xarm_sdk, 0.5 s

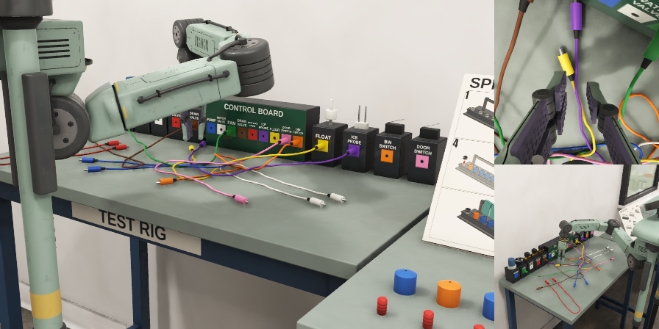R 715 178 57, 8 4 -100, 52 -86 0, 22. Base. Camera -339 -953 394, 72 65 -26, 67 -74 1
arm.set_servo_cartesian([715.2, 178.2, 57.5, 179.7, -5.0, 31.3])
arm.set_gripper_position(158)
base.move(0.0, 0.0, 0.0)

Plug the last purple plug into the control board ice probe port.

arm.set_servo_cartesian([692.8, 161.1, 18.4, 179.9, 0.1, 42.7])
base.move(0.2, 0.1, 0.0)
